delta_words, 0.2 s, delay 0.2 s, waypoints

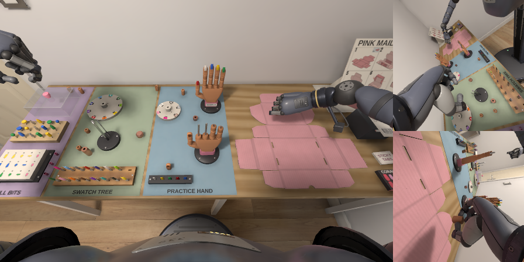R 325 507 439, -13 82 56, -97 0 -22, 5, tips 18 32 106, 18 61 108, 7 43 66, -10 41 60, -22 40 54. L -410 265 318, 0 100 0, -100 0 -9, 14, tips 17 -26 106, 17 -68 108, 7 -44 74, -10 -40 66, -21 -39 60. Base. Head 0 56. Camera 589, 0 83 56, 100 0 0

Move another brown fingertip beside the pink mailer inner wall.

R left 140 down 14 near 27 ccw 44 close 2t500501499i500497498m500500500r500500500l500500500 L right 0 tipaway 0 open 1t501500500i500500500m500500500r500500500l500500500
